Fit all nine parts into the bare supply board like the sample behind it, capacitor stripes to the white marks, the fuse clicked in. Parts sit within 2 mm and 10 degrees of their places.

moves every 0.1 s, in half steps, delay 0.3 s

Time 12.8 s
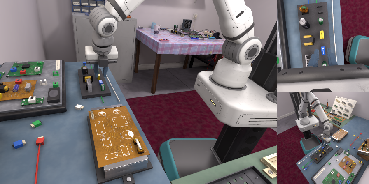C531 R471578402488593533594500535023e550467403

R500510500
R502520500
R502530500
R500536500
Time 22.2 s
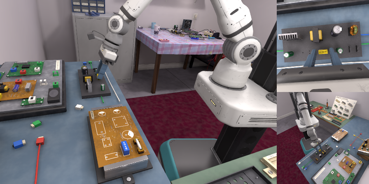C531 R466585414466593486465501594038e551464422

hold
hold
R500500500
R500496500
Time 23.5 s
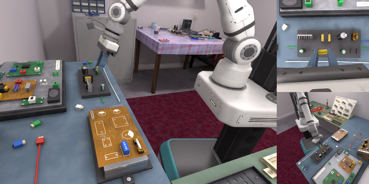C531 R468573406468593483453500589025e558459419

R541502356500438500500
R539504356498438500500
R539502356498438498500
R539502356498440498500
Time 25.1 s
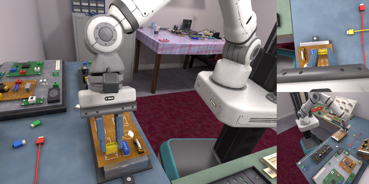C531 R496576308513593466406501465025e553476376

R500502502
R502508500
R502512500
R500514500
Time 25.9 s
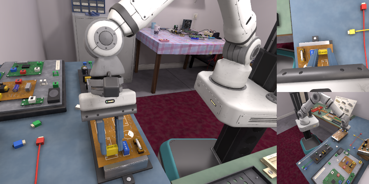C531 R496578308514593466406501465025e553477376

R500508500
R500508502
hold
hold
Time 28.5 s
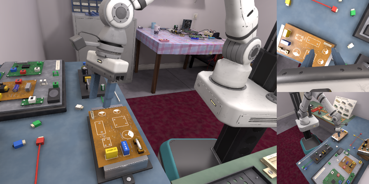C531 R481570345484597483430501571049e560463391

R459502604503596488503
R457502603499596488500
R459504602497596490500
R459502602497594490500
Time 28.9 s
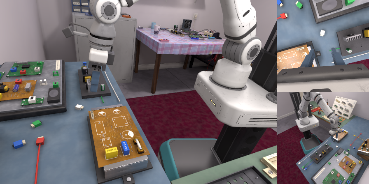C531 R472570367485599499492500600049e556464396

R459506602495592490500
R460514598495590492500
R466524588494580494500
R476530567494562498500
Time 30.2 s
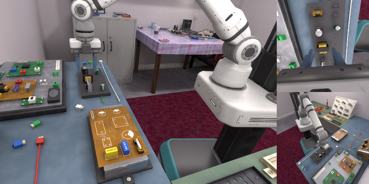C531 R456577407501600500593500536052e538477414

R502522500
R502530500
R500534500
R500534500
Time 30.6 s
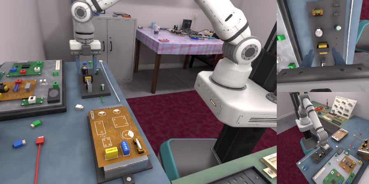C531 R456579407501600500593500536052e538477414

R500528500
R500518500
R500510500
hold
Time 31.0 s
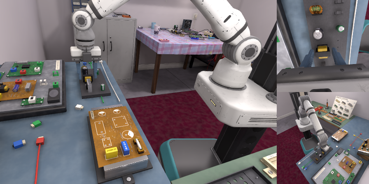C531 R456585407501600500593499536052e536480414

hold
R500502500500500500460
R500502500500500500460
R500502500500500500460
R502502500500500500460
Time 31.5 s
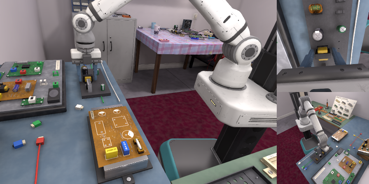C531 R456587407501600500593500536052e535481414

R502502500500500500460
hold
R500500500
R500498500
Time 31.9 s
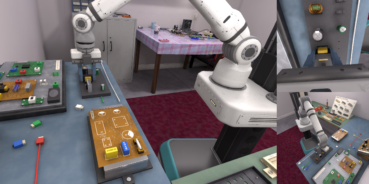C531 R456587407501600500593500536039e535481414

R500494500
R502488500
R502486500
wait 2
R500494500
hold
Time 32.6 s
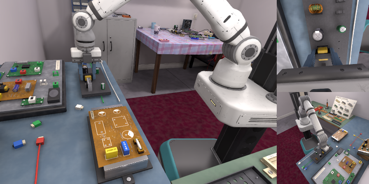C531 R456586407501600499593500536039e536480414

hold
hold
R500502500
R500506500
R502506500
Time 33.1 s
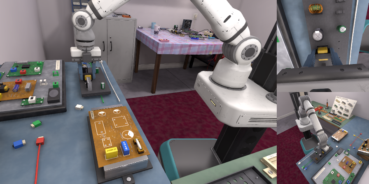C531 R456585407501600499593500536039e536480414

R502506500
R502504500
R500506500
R500506500500500502500
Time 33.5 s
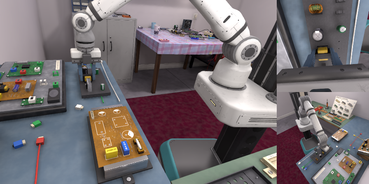C531 R456587406500600499593500536039e536480414

R500510500500500504500
R500512500498500506500
R498514500
R498514500497500508500
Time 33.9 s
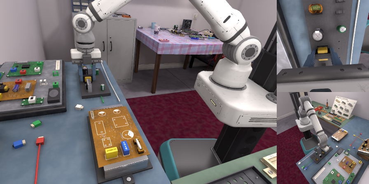C531 R456587407501600500593500536039e535481414

hold
hold
R498516500497500508500
hold
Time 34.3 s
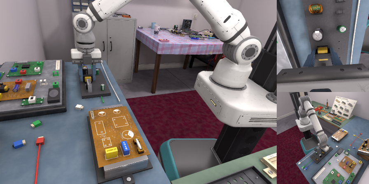C531 R456587407500600499593500536039e535481414

R498518498495500510500
hold
R498520498
R496522498
R496522498495500510500
R496524498
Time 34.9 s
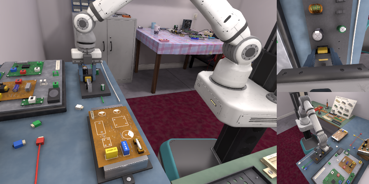C531 R456587407499600499593501536039e536480414

hold
hold
hold
hold
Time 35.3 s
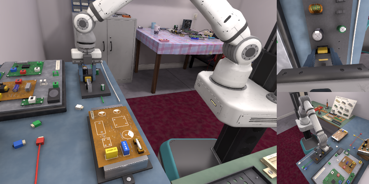C531 R456587407499600499593501536039e535481414

hold
hold
R496526498495500512500
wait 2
R496528498
R496528498495500512500
R496530498
hold
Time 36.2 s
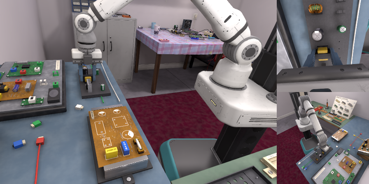C531 R456587406497600498593503535040e536480414

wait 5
R498530498495500508500
hold
R496532498495500508500
R496532498495500508500
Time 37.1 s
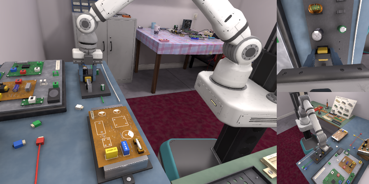C531 R456587406495600498593505535040e536479414

R496532498495500508500
R496532498495500508500
R496534498495500510500
hold
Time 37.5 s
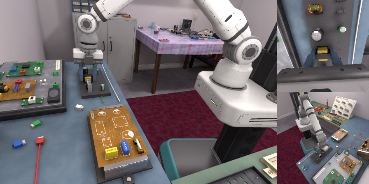C531 R456587406493600497593507535041e537479415

hold
hold
hold
hold
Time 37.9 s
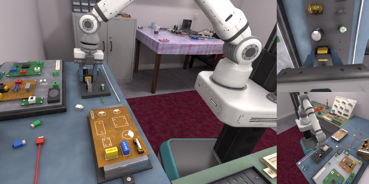C531 R456587406491600496593510535041e537478415

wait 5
R498534498495500508500
hold
R496534498495500508500
R496534498495500510500
hold
R496534498495500512500
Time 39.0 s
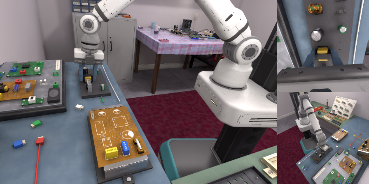C531 R456587406490599496593510535042e538478415

hold
R496536498493500514500
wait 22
R496536498493500514500
hold
hold
hold
hold
hold
hold
hold
hold
hold
hold
hold
hold
hold
hold
hold
hold
hold
hold
R496536498493500514500
hold
hold
hold
hold
hold
hold
hold
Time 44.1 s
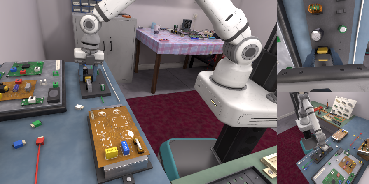C531 R456587406490599496593511535042e538477415

hold
hold
hold
hold
hold
R496538498
R496538498493500516500
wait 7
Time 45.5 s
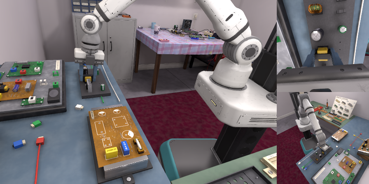C531 R456587406489599496593512535042e538477415

R494540496
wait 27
R494540496491500515500
hold
hold
hold
hold
hold
hold
hold
hold
hold
hold
hold
hold
hold
hold
hold
hold
hold
hold
hold
hold
hold
hold
hold
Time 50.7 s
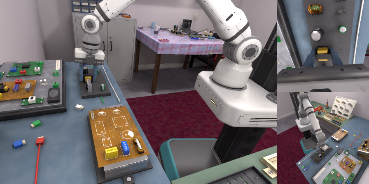C531 R456587406488599496593513535042e538477415

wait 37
R494540496491498515500
hold
hold
hold
hold
hold
hold
hold
hold
hold
hold
hold
R496540496493500516500
hold
hold
R494542496493500514500
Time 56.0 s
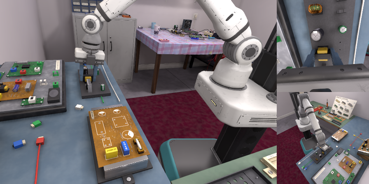C531 R456587406487599495593513535042e539477415

hold
hold
hold
hold
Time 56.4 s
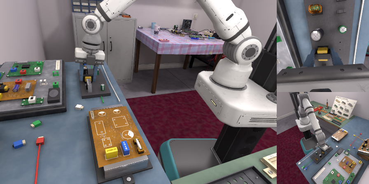C531 R456587406487599496593514535042e539476415

hold
hold
hold
R496540496493500514500
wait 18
R496540496493500514500
hold
hold
hold
hold
hold
hold
hold
R494542496
hold
hold
hold
hold
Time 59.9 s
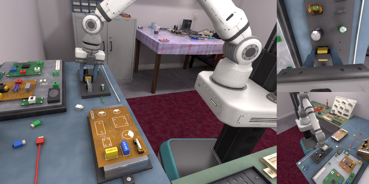C531 R456587406487599496593514535042e539476415

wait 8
R494542496491500513500
hold
hold
hold
hold
hold
hold
R494542496493500514500
hold
hold
hold
hold
hold
hold
hold
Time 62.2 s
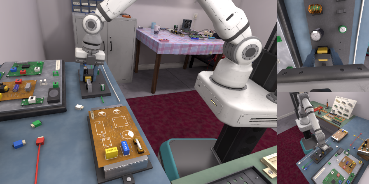C531 R456587406486599495593515535042e539476415

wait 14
R494542496493500516500
hold
R494542494491500513500
hold
hold
hold
hold
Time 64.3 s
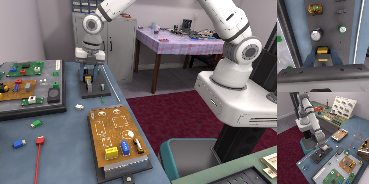C531 R456587406486599495593515534042e539476415

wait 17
R496542496
hold
hold
hold
hold
hold
R494542496493500516500
hold
hold
R494542494491500513500
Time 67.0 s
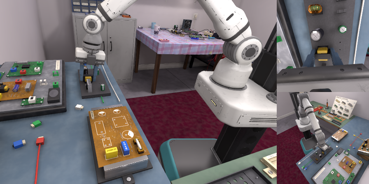C531 R456587406486599495593515534042e539476415

hold
hold
hold
hold
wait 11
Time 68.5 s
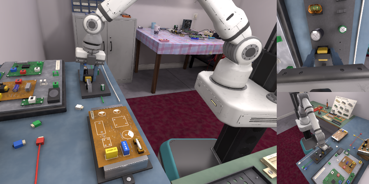C531 R456587406485599495593516534042e539476415

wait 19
R494542494491500515500
hold
hold
hold
hold
hold
hold
hold
hold
hold
hold
hold
hold
hold
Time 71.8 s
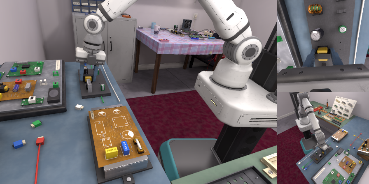C531 R456587406484599495592517534042e539475415

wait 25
R494542494491500515500
hold
hold
hold
hold
hold
hold
hold
hold
hold
hold
hold
hold
hold
hold
hold
hold
hold
R494544494491500515500
hold
hold
hold
hold
hold
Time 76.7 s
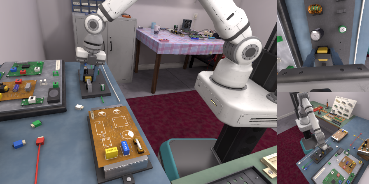C531 R456587407483598494592518534042e540475415

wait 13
R494544494491500515500
hold
hold
hold
hold
hold
hold
hold
hold
R494544494491498515500
hold
R494546494491500515500
hold
hold
hold
hold
hold
hold
R494546494491500515500
hold
hold
hold
hold
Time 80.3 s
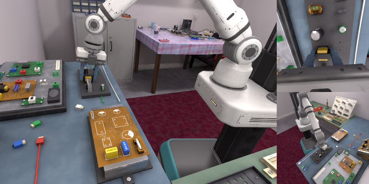C531 R456587407482598494592519534042e540475416

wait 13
R494546494491500515500
hold
hold
hold
hold
hold
hold
hold
R494546494489498517500
hold
hold
R495548492
hold
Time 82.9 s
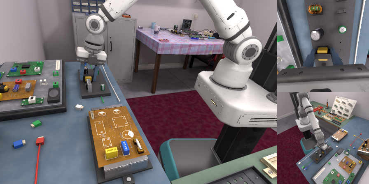C531 R456587407481598494592520534042e540474416

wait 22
R495548492491500517500
hold
hold
hold
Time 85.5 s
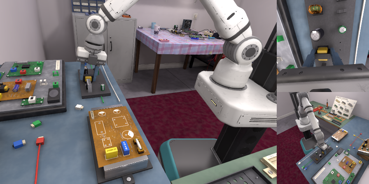C531 R456587407481598493592520534042e540474416

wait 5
R495548492489498515500
hold
hold
hold
hold
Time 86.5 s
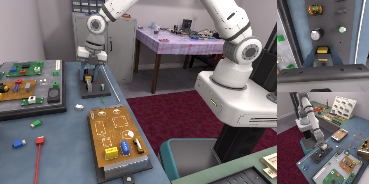C531 R456587407480598493592522534042e541474416

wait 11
R495550492489500517500
hold
hold
R495550492
hold
hold
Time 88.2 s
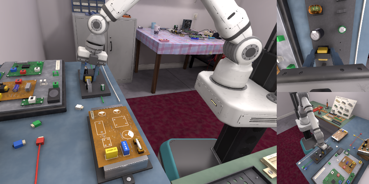C531 R456586407478597493591523534043e541473416

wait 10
R495550492489498515500
hold
hold
hold
hold
hold
hold
hold
hold
hold
R495550492489498517500
hold
hold
hold
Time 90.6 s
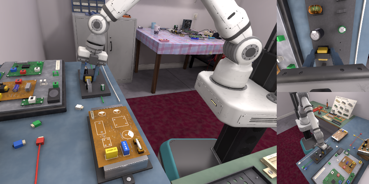C531 R456586407478597493591523534043e541473416

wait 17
R495550492491498517500
hold
hold
hold
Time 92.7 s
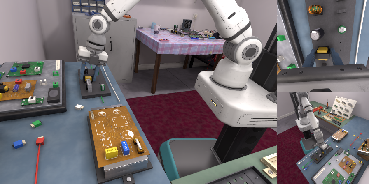C531 R456586407477597492591525534043e542473416

hold
R495550490489498515500
hold
hold
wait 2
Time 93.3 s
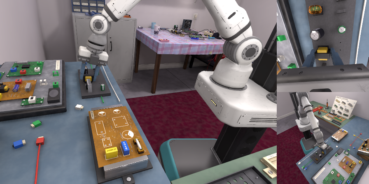C531 R456586407476597492591526534043e542473416

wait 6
R495550490489498515500
hold
hold
hold
hold
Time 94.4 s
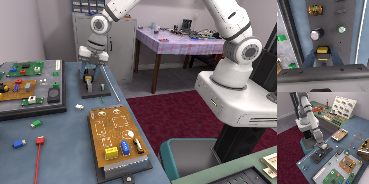C531 R456586407475596491590527534043e542472416

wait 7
R495550490489498515500
hold
hold
hold
hold
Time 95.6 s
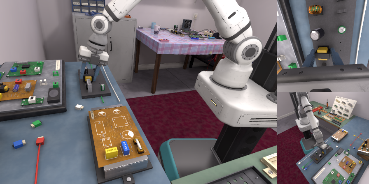C531 R456586407474596490590528533044e542472417

hold
hold
hold
hold
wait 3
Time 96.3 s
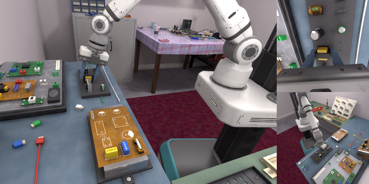C531 R456586407473596490590528533044e542472417

hold
hold
hold
R495550490
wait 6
R495548488
hold
R495548488491498509500
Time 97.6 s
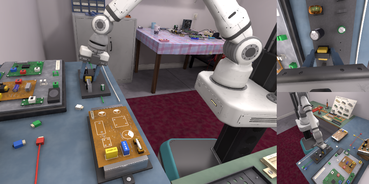C531 R456586407473596490590529533044e543472417

hold
hold
hold
hold
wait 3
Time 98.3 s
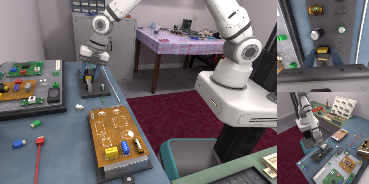C531 R456586407473596490590529533044e543472417

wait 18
R497548490
hold
hold
hold
R497548490493500508500
hold
hold
hold
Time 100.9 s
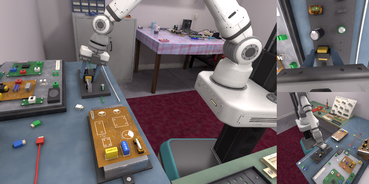C531 R456586407472595489589530533044e543472417

hold
R497546490
hold
R497546490493500508500
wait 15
R497546490493500508500
hold
hold
hold
hold
hold
hold
hold
hold
R497546490493500510500
hold
hold
hold
hold
hold
hold
hold
R497544490491498509500
hold
hold
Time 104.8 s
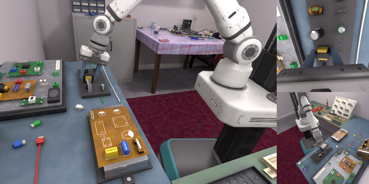C531 R456586407471595490589531533044e543471417

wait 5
R497544490493500510500
hold
hold
hold
